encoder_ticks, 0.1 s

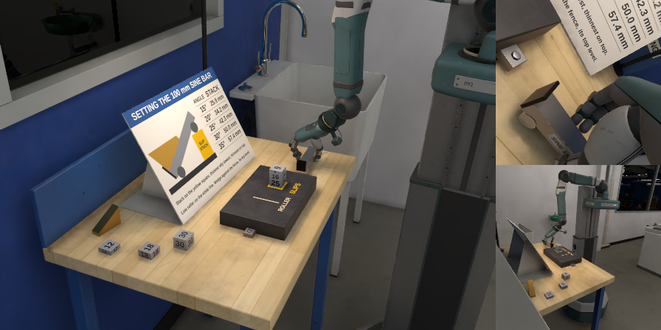R joints 104 76 109 -46 -27, -55 -450 894, -29 -4 -96, 13 -99 0, 40, tips 15 20 124, 21 74 125, 4 75 125. Torso joints 927. Base. Camera 1271 42 1596, -78 -41 -46, -47 88 2
3233,2916,3289,1529,1740,40,15,20,124,21,74,125,4,75,125,927,0,0,2048

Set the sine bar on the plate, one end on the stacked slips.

3233,2921,3284,1528,1739,32,15,25,124,21,70,125,4,71,125,927,0,0,2048
